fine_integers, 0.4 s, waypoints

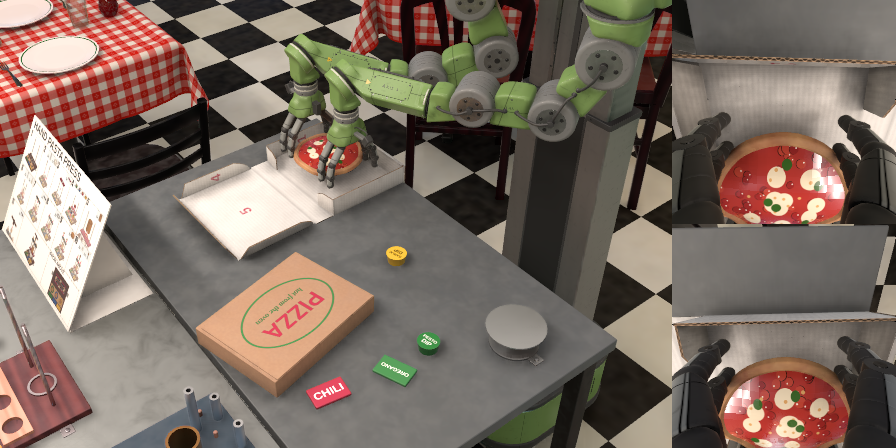R 377 -449 45, 0 1 -100, -100 -1 0, 120, tips 19 -68 147, 18 68 147, -18 68 146, -18 -68 146. L 374 -282 45, -1 1 -100, 100 2 -1, 120, tips 19 68 146, 18 -68 147, -18 -69 146, -18 68 147. Base. Camera 1345 1082 1241, -44 -64 -63, -81 58 -3
37722,-44868,4506,-22360,22056,100,12014,1857,-6814,14670,1842,6800,14663,-1842,6838,14619,-1842,-6849,14636,37426,-28179,4537,-21965,-22299,-54,12030,1870,6835,14649,1842,-6795,14670,-1842,-6872,14575,-1842,6828,14688,0,0,0

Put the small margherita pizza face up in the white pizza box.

37632,-44824,1908,-22260,22237,-24,11969,1863,-6804,14673,1842,6805,14617,-1842,6717,14687,-1842,-6816,14626,37445,-27983,2013,-22245,-22286,71,11985,1871,6826,14677,1842,-6771,14692,-1842,-6788,14655,-1842,6774,14686,3,7,2
